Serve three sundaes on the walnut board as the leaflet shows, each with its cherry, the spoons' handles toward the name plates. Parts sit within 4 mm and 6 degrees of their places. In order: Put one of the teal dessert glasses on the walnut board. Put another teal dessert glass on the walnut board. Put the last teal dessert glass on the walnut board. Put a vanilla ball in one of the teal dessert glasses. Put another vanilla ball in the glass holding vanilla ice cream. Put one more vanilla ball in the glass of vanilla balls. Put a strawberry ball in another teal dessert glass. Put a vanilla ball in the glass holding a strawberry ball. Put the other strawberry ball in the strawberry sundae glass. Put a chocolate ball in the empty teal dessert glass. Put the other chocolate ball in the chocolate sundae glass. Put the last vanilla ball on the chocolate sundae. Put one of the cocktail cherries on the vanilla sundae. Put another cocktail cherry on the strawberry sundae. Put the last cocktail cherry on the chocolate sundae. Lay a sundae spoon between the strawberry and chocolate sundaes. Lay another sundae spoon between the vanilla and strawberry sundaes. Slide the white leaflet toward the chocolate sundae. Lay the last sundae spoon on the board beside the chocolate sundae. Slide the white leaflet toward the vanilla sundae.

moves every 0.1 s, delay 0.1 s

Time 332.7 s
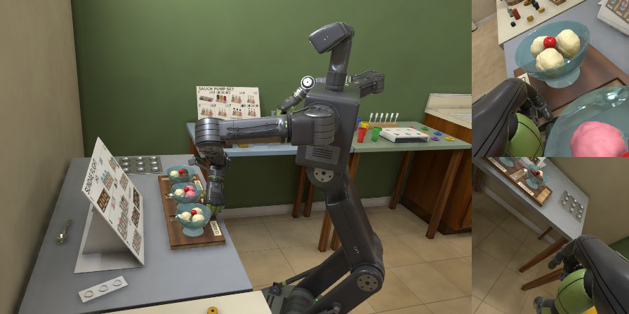C522 R567623669500600500405499469029t515516625i515577626m506543574r490540566l478539559e660562656 L483677534473596493475500597000t518465606i519445608m507455565r490458557l478458552e487587505

hold
L501498499500499500500m500500499r500500499
L502498499500498500500
L502498499500497500500
L502499498500496500500
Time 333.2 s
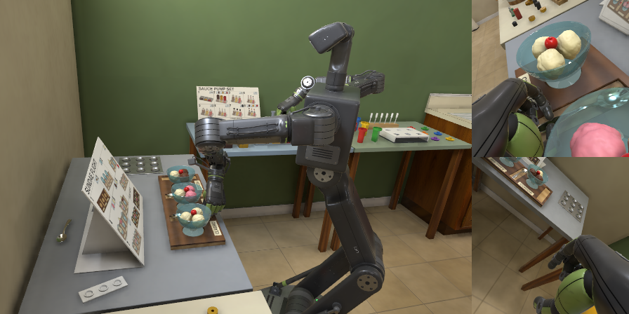C522 R567623669500600500405499469029t515516625i515577626m506543574r490540566l478539559e660562656 L483677534473596493473500596000t518465606i520445608m507455563r490457556l478458551e487587505

L501500498500497500500
hold
hold
hold
L500500499501500499500
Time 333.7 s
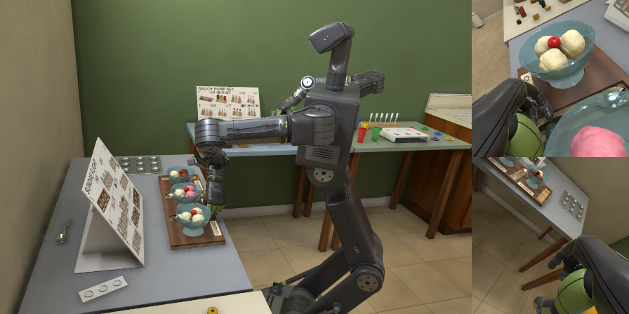C522 R567623669500600500405500469029t515516625i515577626m506543574r490540566l478539559e660562656 L483677534473596492470500595000t518465606i520445608m507455563r490457556l478458551e487588504

hold
L500500499500500499500
L501500499500500499500
hold
L500499499
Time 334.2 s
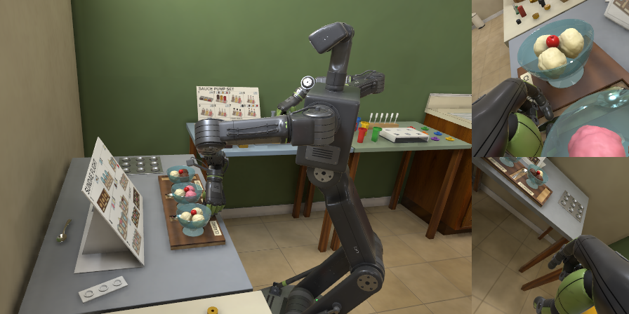C522 R567623669500600500405500469029t515516625i515577626m506543574r490540566l478539559e660562656 L483677534475597492470500595000t518465606i520445608m507455563r490457556l478458551e487588504

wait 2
Lt501494497i500506497
Lt500498499i500502499
Lt500501500i500499500
Lt500504501i500497500
Lt500506501i500494500
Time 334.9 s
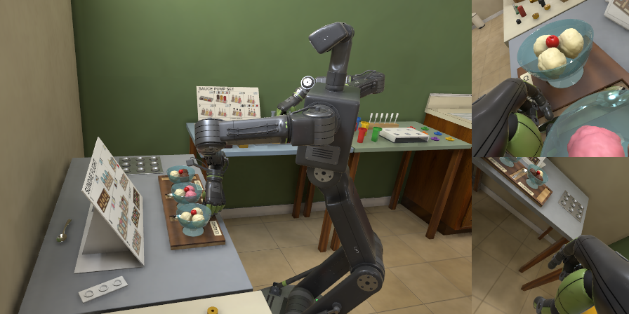C522 R567623669500600500405499469029t515516625i515577626m506543574r490540566l478539559e660562656 L483677534475597493470500595001t518466606i520444608m507455563r490457556l478458551e487588504

Lt500505500i499491500m500501505r500500503l501502502
Li498493500m500502507r500501504l500501503
Li498496500m499502507r500502507l501502506
Lt499501500m499500506r500501504
Li499499500r500499503l500500503
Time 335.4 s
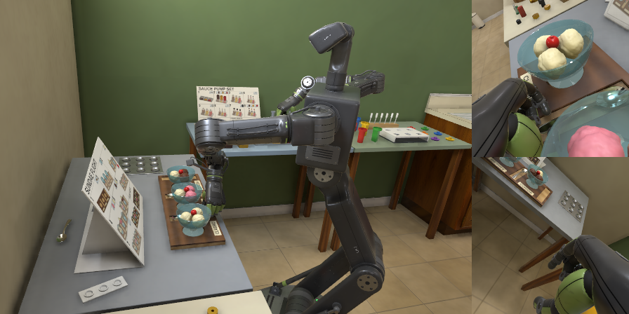C522 R567623669499600500405499469029t515516625i515577626m506543574r490540566l478539559e660562656 L483677534475597492470500595009t518471606i518436608m506457571r490459562l479460556e487588504

Lt499500500i499499500r500500502l500500502
Lm500500501r500500502l500500502
hold
L501498499m500500501r500501501
L504493500r500501501
L507484500
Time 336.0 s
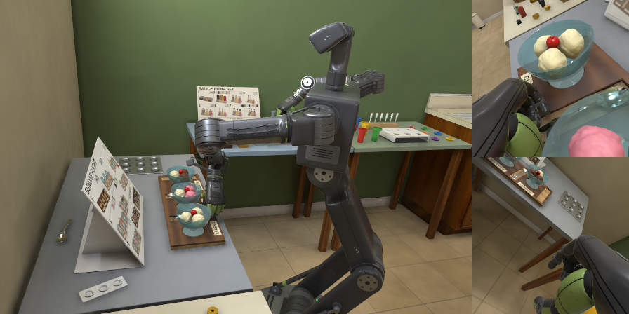C522 R567623669500600500405500469029t515516625i515577626m506543574r490540566l478539559e660562656 L483677534475597492470500595010t517471606i517435608m506457574r490459565l479461559e487588504

L510473500501500499500i500501500
L512463497
L509456485501500497500e498469478
L504453472501500495500
L500454463501500493500
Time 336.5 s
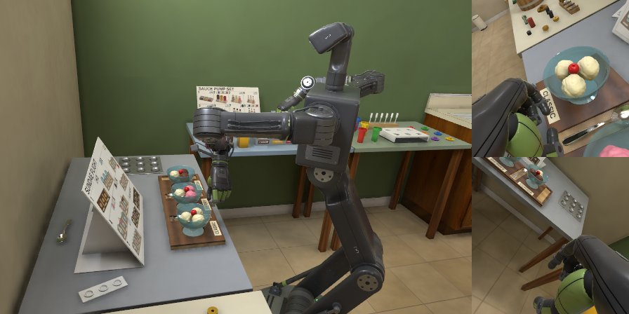C522 R567623669500600500405499469029t515516625i515577626m506543574r490540566l478539559e660562656 L488659531478597494471499596010t517471606i518435608m506457574r490460566l479461559e486578498

L497455459502499492500
L496455458502499492500
L496456459502500493500
L496458460501500493500
L496460461501500493500e526479459
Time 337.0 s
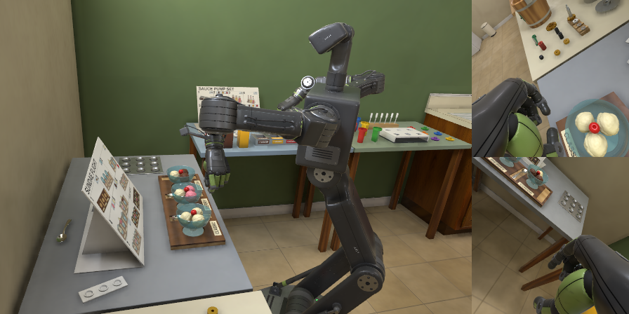C522 R567623669499600500405499469029t515516625i515577626m506543574r490540566l478539559e660563656 L487637512490599498470499595010t517471606i518435608m506457574r490460566l479461559e493563470

L497466467501500494500e524479469
L498474476501500496500e518487479
L498485486500500497500
hold
hold
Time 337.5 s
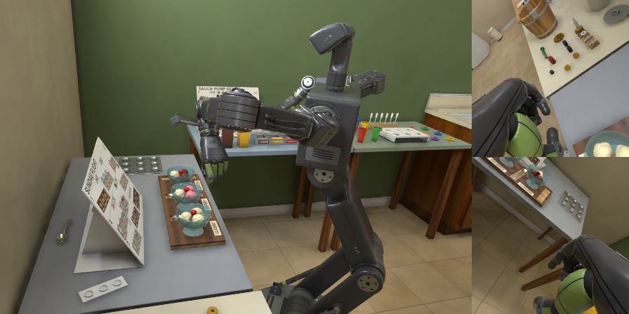C522 R567623669499600500405499469029t515516625i515577626m506543574r490540566l478539559e660563656 L486622496500600501470499595010t517471606i518435608m506457574r490460566l479461559e504555455

hold
hold
hold
B502503498
B508513493
